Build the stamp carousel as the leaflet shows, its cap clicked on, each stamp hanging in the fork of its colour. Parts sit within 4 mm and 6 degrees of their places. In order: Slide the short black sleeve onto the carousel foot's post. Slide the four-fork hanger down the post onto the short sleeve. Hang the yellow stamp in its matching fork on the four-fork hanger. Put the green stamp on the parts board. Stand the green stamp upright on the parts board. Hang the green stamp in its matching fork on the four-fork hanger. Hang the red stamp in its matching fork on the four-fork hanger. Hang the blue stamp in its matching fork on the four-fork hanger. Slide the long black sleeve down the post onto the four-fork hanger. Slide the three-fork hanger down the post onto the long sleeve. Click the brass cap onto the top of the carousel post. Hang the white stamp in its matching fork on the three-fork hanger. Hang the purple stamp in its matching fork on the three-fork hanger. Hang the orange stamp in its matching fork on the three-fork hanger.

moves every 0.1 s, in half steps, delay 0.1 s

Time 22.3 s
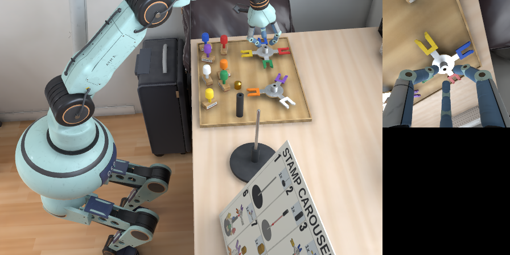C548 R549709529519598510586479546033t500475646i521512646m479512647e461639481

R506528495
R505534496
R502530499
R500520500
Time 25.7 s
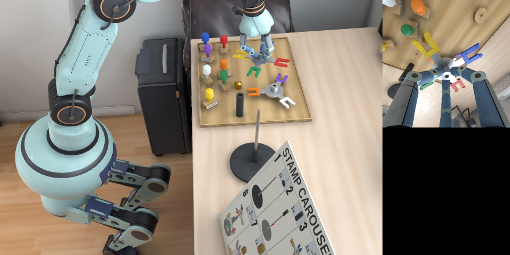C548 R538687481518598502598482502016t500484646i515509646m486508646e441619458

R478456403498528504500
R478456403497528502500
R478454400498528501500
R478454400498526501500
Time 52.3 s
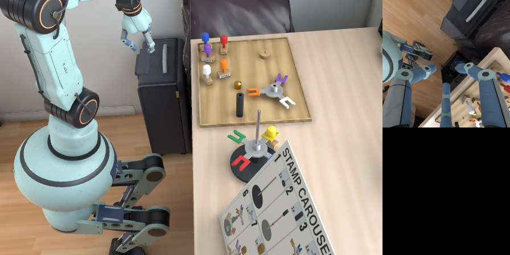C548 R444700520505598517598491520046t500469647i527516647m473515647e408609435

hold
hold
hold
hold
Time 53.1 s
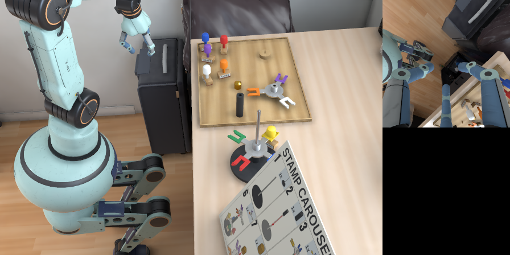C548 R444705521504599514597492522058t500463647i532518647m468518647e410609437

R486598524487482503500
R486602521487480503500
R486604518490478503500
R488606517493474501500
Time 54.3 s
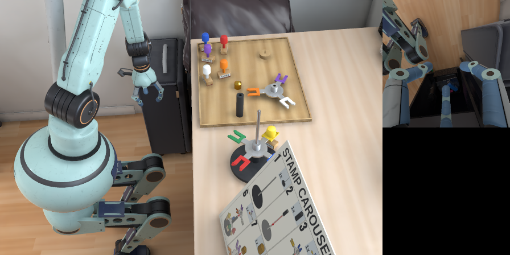C548 R437776530500600499562500578062t500461647i534520647m466519647e439632501

R500600503502476499500
R500600503501478502500
R501596502501478502500
R502596503502478499500
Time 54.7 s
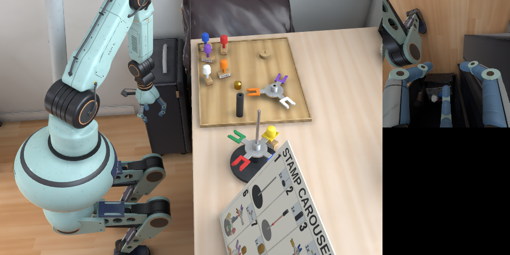C548 R437796530499600499550501587062t500461647i534520647m466519647e445646513

R502596503502480499500
R501600504502480499500
R501600504502480499500
R502598503502480499500
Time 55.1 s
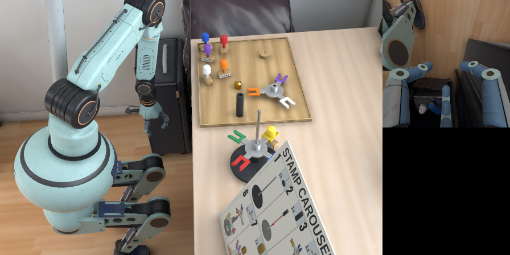C548 R437820530500600499535501594062t500461647i534520647m466519647e452672525

R501600502502480499500
R501598502502480499500
R501594502502480499500
R501588502500482500500
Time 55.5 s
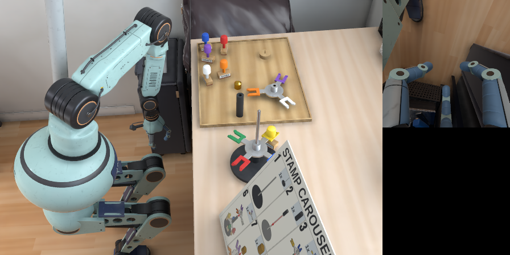C548 R437841530500600500520500598062t500461647i534520647m466519647e454694528

R501568502500486500500
R501542502502492499500
R500522500502496499500
hold
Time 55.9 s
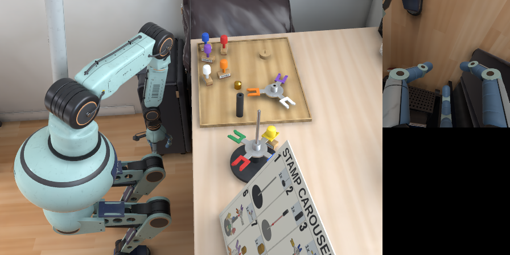C548 R437852531500600500513500599062t500461647i534520647m466519647e454704529

hold
hold
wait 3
R501516502
R500536503
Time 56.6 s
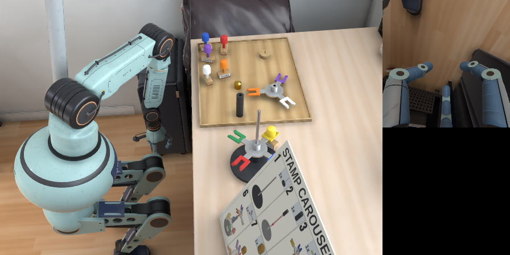C548 R437852531500600500513500599062t500461647i534520647m466519647e454706529

R500562503
R502584503
R507598499498502501500
R513604497498504501500
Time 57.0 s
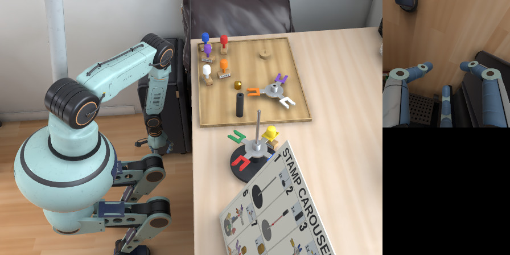C548 R438868531500600499513501599062t500461647i534520647m466519647e452722527

R527602489500510500500
R541594481500518500500
R552582472500522500500
R560570466500526500500
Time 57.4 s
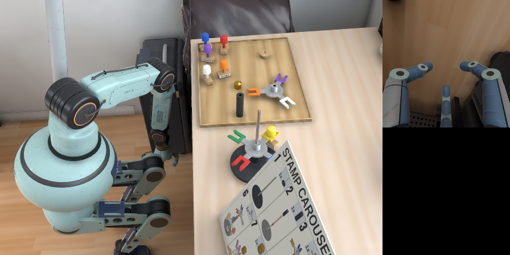C548 R445889528499600498523502597062t500461647i534520647m466519647e453742517

R569560455498530501500
R574550445498532501500
R575538434500534500500
R574528425500536500500
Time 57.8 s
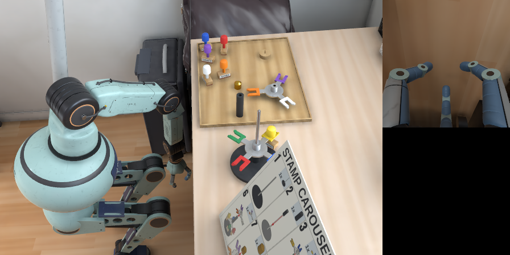C548 R459901517498600498544503590062t500461647i534520647m466519647e459753502

R568522417500536500500
R565516414500534500500
R559514409500536500500
R552512407500536500500
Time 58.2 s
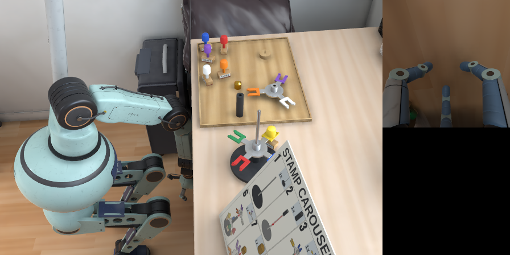C548 R472905501498600499563502577062t500461647i534520647m466519647e464756490

R545508407500534500500
R540508408499534498500
R534508413499532498500
R526510416499530498500
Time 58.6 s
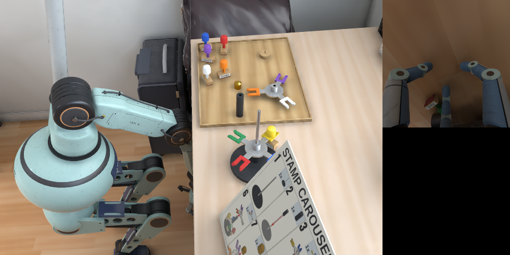C548 R482907480498600500581502558062t500461647i534520647m466519647e469759475

R521510423500528497500
R516510427500528497500
R513506442500522497500
R508504458500516497500
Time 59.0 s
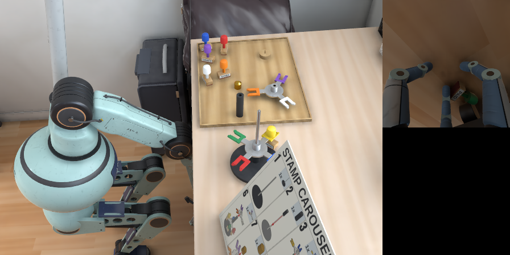C548 R487909463499600500592501539062t500461647i534520647m466519647e469761462

R504502476499510498500
hold
R499500498500500500500
hold
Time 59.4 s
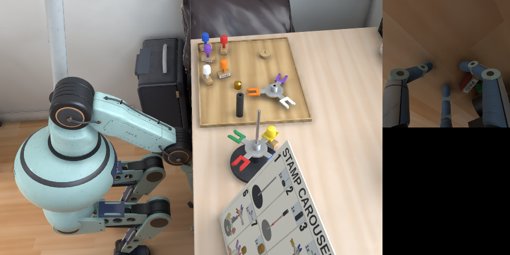C548 R488909457500600500595500531062t500461647i534520647m466519647e469762458

hold
hold
hold
hold
R512502506500500497500t500498500i501501500m499501500
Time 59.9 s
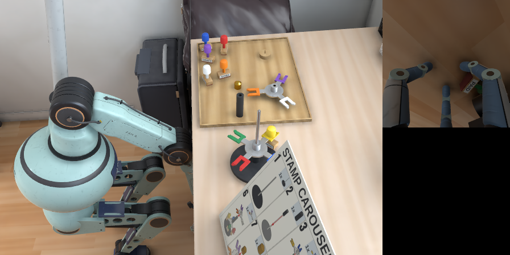C548 R488909457500600500595500531062t500461647i534520647m466519647e469762458

R523502510501500494500
R528502514499500493500t500499500
R534502514500500490500
R531502514500500490500
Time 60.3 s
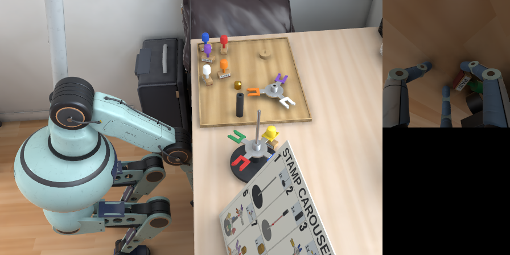C548 R494910460505600500595495531064t500460647i535520647m465520647e468763459

R527502512499500493500
R516502508
hold
hold
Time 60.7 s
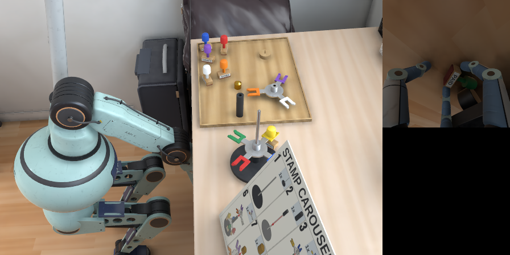C548 R498910461508600500595493531066t500458647i535520647m465520647e467764460

Rt500505500i496497500m505497500
hold
Ri496497500m505497500
Rt500505500i496498500m505497500
Rt500505500i495498500m505497500
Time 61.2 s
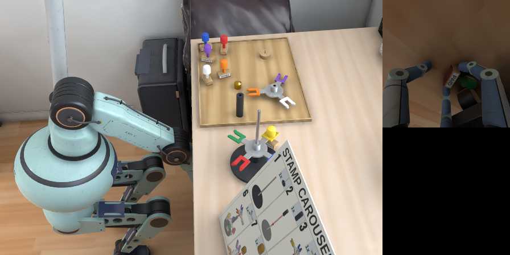C548 R498910461508600500595493532057t500460647i531518647m470517647e467764460

Rt500505500i495498500m505497500
Rt500506500i500501500m501500500
Rt500506499i500501499m500500499
Rt500506500
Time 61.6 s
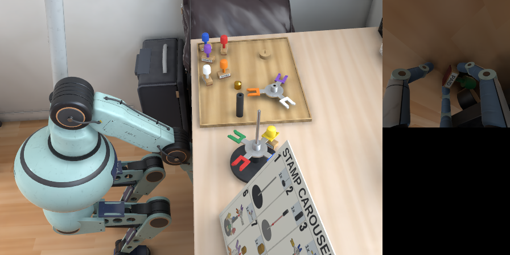C548 R498910461508600500595492532052t500464647i530517647m472515648e467764460

Rt500506500
Ri500500501
Rt500506500i500500501
Rt500506500
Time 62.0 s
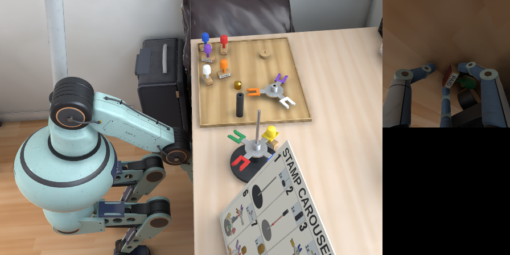C548 R498910461508600500595492531049t500470647i530518647m472516647e467764460

Rt500506500
Rt500507499i500500499m501501500
Rt500506499
R500502500t500506500
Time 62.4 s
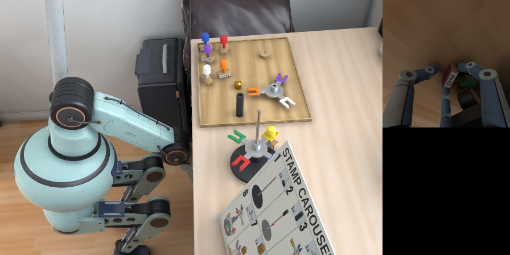C548 R498910461508600500595492531044t500476647i530517647m472516647e467765460

hold
Rt500505500
Rt500505500
Rt500506500
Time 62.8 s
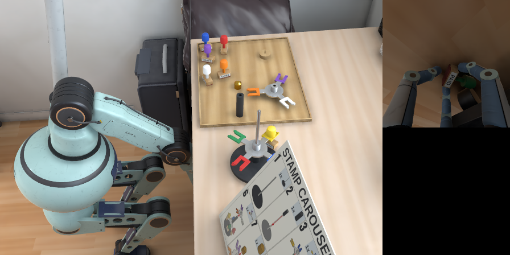C548 R498910461508600500595492531041t500481647i530518646m472516647e467764460

Rt500505500
Rt500506500
Rt500506500
Rt500506500
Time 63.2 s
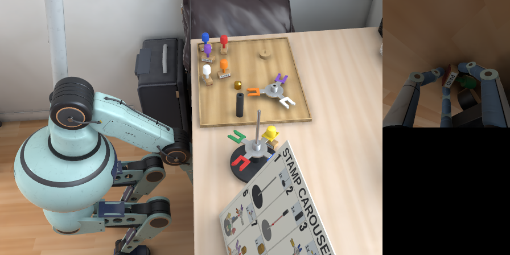C548 R498910461508600500595492531036t500489647i530518646m472516647e467765460

Rt500506499
Rt500503498i496497499m504497499
Rt500507495i488493497m511493496
Rm511493496
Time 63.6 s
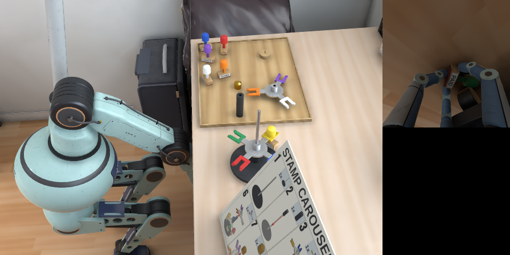C548 R498910461508600500595492531032t500494646i531518646m473516646e466765460

Rt500507496i487493496m512494496
Rt500507496i487493496m512494496
hold
Rt500507497m510494496
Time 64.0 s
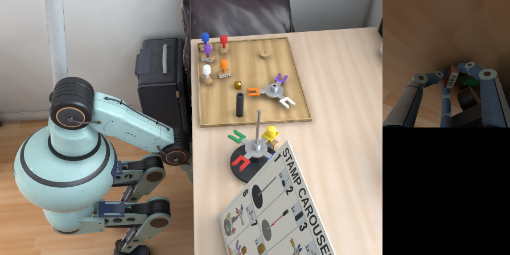C548 R498910461508600500595492531023t500496644i526515645m478513645e466765460

R497500500t500503500i494495498m501499500
R489494496i493495498
R479490496500498500500t500504499i491494497m500499501
R472488509500490503500t500505498i490493497m502499500
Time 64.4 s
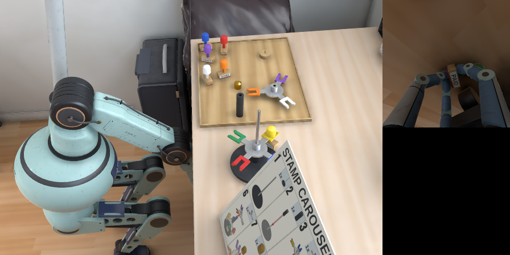C548 R496909461509600500595492531016t500498645i525515645m485509643e469762460

R468486527501484507500t500506497i489493496m503498499
R466486547499478511500t500506497i488492496m503498499
R464486561499472511500i487492495
R460488576497468510500m502499499
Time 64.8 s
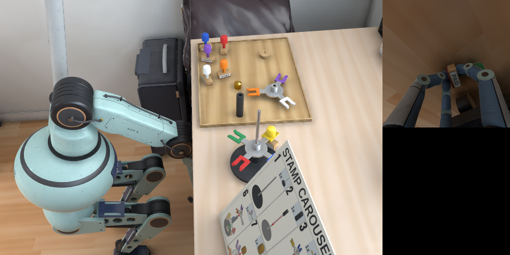C548 R489906468503600500590497544013t500499644i525515646m488507642e471758467

R457490589498466507500t500506497m502499499
R457492594498466504500i486491494
R455492595500466503500m503498499
R451492594500466500500i485491494
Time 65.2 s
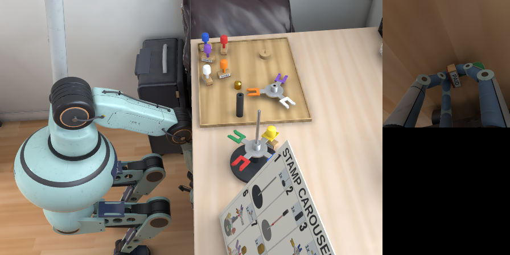C548 R480905487498600499576502565012t500500645i525515646m488507642e468756482

R447490592500466500500t500506497
R443486587501466502500i484490493m503498498
R438484583501466502500t500507496
R433482577500468500500m504498498
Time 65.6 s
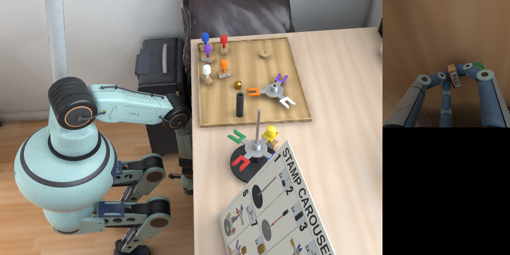C548 R469902507498600498557502582012t500500645i525515646m489506642e462754498

R431476574500466500500i483489492
R431464564502466499500
R430452557503468500500
R433446547503470500500t500508496i482489491m504497497
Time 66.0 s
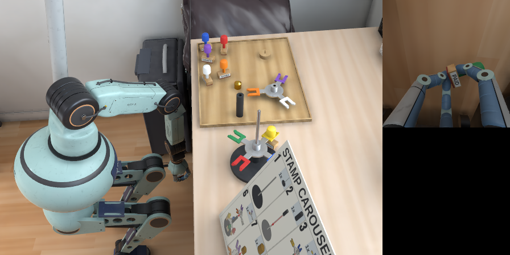C548 R453896523499600498534502594011t500500645i525515646m490506642e455746513

R440446537502474499500t500508495i481488490m505496496
R454458526502480499500
R471472518501488502500i481488491m505497497
R488486507501494502500
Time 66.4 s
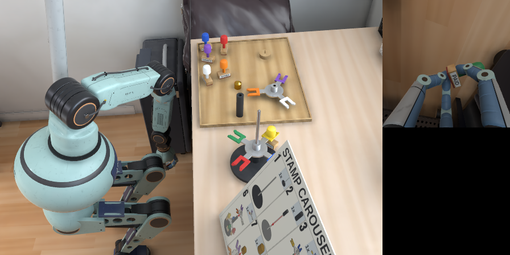C548 R442886530500600499518501598011t500500645i524514646m490506641e451737522

R496496501
hold
hold
hold
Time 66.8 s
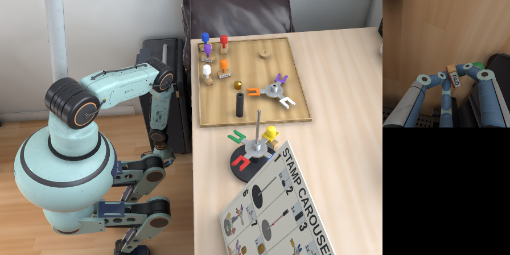C548 R441885531499600499516501599011t500500644i524514646m490506641e451736522

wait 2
R497484500500498500500
R494464502
R490436503500496500500
R486414501500496500500
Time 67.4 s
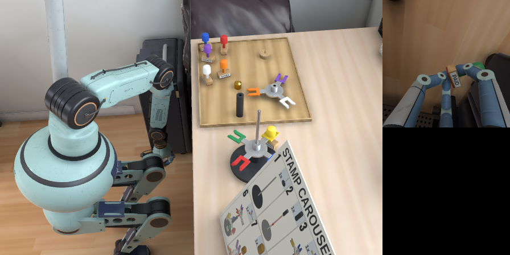C548 R440880531500600500515501599011t500500645i524514646m490506641e452729525

R488398501502496499500t500507496i481488490
R492392499
R496388498
R498386497
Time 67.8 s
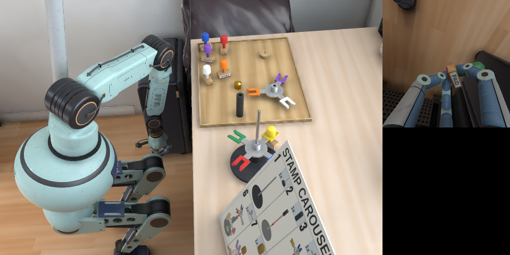C548 R438860531500600501513499599011t500500645i524514646m490506641e454713528

R499388498
R499388498
R500390497
R500390497
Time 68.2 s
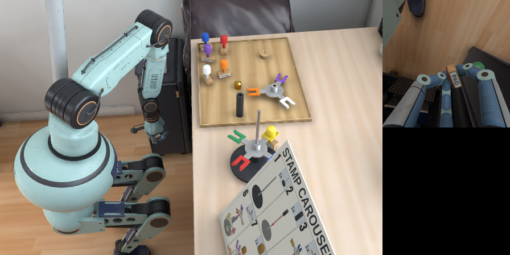C548 R437836531500600501513499599011t500500645i524514645m490506641e454688528

R499388498
R499390498
R499388498
R499390498
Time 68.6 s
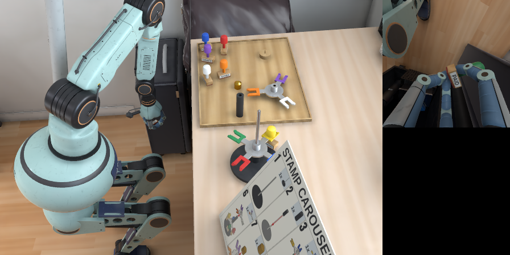C548 R437808530500600501513499599011t500500645i524514645m490506641e449657519

R499390498498500501500
R500392497
R499388498t500506497i480487489
R500388500
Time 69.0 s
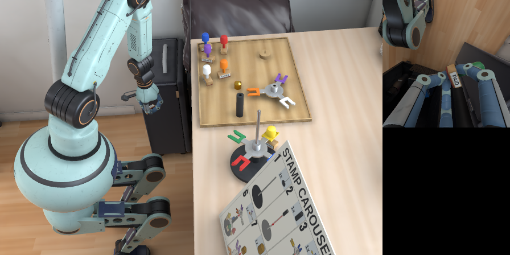C548 R438784530500600501513499599011t500500645i524514645m490506641e441635505

R500390500
R501388502
R503390500
R504390502
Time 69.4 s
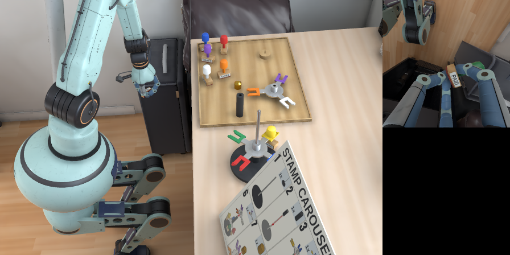C548 R438760530501600501513499599011t500499645i524514645m490506641e432620486

R506388501
R508388501
R514390499
R522390496
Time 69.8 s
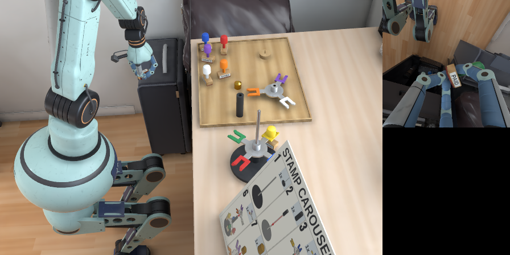C548 R439736529500600501513499599011t500499645i524514645m490506641e424612467

R531392494
R538392491
R547398489500502500500
R554406488
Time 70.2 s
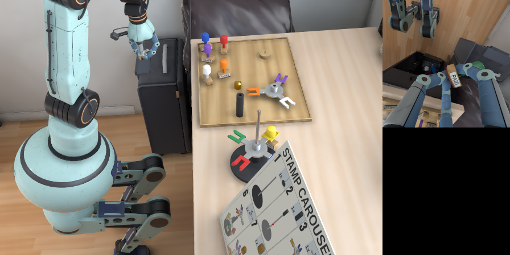C548 R446713527500600501513499599011t500499645i524514645m490506641e419609454

R569414485500502500500
R579426482
R591444477500502500500
R598460477
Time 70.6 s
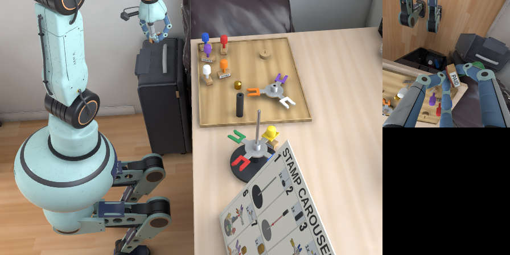C548 R461695523500600501514499599011t500499645i524514645m490506641e417609453

R604478475
R609490474500502497500
R610496473
R610498473502502499500
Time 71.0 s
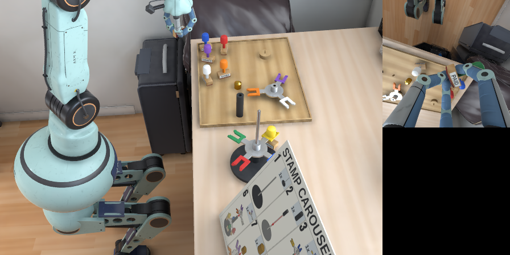C548 R484690518500600502515498599011t500499645i524514645m490506641e423611460

R610500476
R612500474
R609502474500502497500
R607504475
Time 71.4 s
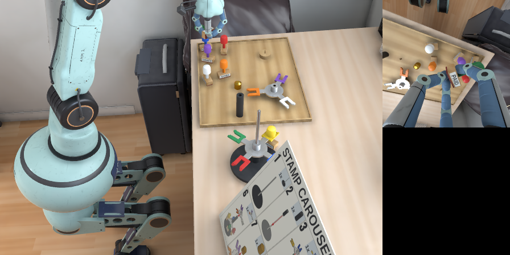C548 R505689512499600503516498599011t500499645i524514645m490506641e432614465

R604514475
R593528476
R578546480500502497500
R563562484
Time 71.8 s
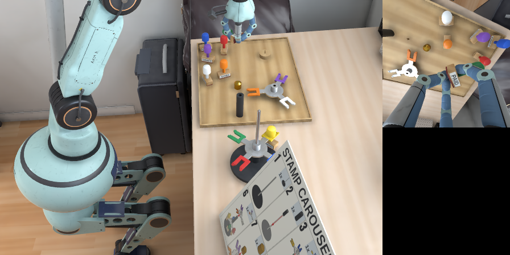C548 R528693506500600503517497599011t500499645i524514645m490506641e451625471

R546570487
R530570490
R518558494
R510544497
